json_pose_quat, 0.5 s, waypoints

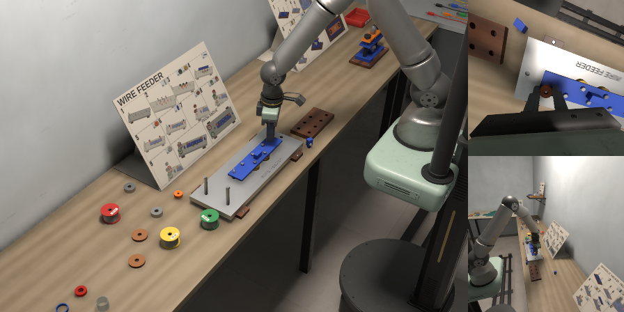R 437 224 61, 0 0 -100, -41 91 0, 24. Base. Camera -333 1532 1201, 44 -64 -63, -82 -57 0
{"arm": {"position": [0.437, 0.224, 0.061], "rotation": [0.002, 0.211, -0.977, -0.001], "gripper": 0.024}, "base": [0.000, 0.000, 0.000]}

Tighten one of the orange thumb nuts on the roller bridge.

{"arm": {"position": [0.438, 0.224, 0.060], "rotation": [-0.001, -0.259, -0.966, 0.002], "gripper": 0.000}}
